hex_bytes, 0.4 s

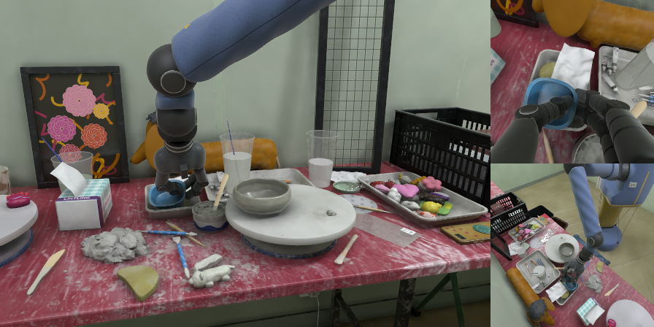R -154 344 853, -9 80 59, 95 -11 30, 0, tips 0 -9 176, 15 10 178, -15 10 178. Camera 409, 0 31 95, 100 0 0

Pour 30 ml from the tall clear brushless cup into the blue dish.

7E37E582B800800800FFF800800800800800800800800800
